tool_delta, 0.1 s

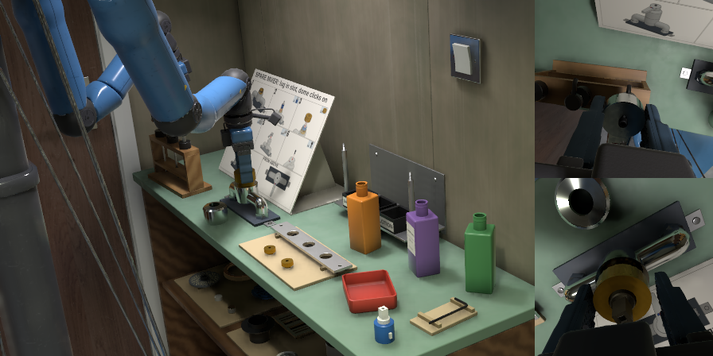R -128 701 1914, 0 100 0, -16 0 99, 61. L -276 564 2097, 16 97 19, 47 10 -88, 38. Base. Camera 801, -4 35 94, 99 10 0

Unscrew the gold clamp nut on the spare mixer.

R500500500500500555500 L500500500500500500490 B500500500
